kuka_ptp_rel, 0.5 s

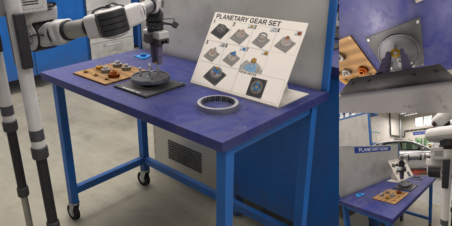R joints 78 101 -84 118 -78 90 -140, 645 -133 99, 0 0 -100, 0 -100 0, 25. Torso joints 584. Base. Camera -322 -1540 549, 54 75 -37, 80 -60 -4

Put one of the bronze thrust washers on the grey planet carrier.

PTP_REL {A1 -0.31, A2 -0.80, A3 -1.36, A4 0.18, A5 -1.34, A6 -0.83, A7 0.26}
GRIP(15.1)
